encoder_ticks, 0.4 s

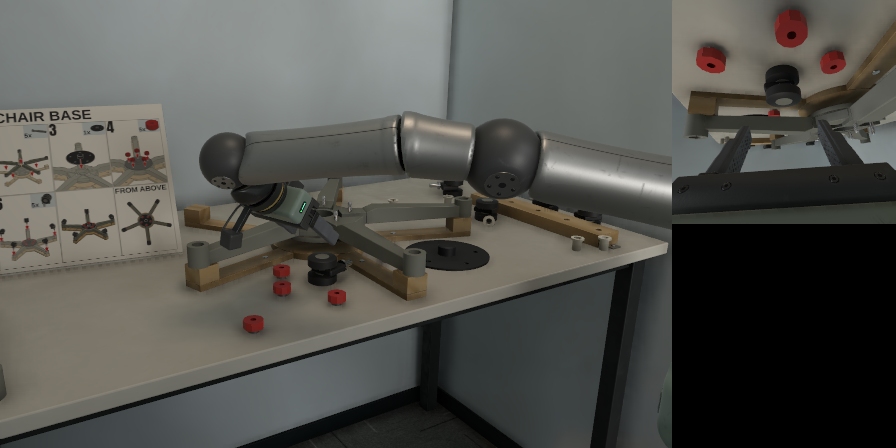R joints -35 73 -33 30 -14 102 112, 675 168 98, -6 -76 -64, 100 -8 0, 75. Torso joints 380. Camera 75 974 427, 54 -79 -30, -82 -57 1
1645,2876,1674,2390,1887,3213,3327,75,380

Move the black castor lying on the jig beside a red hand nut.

1641,2873,1674,2422,1888,3188,3335,75,380
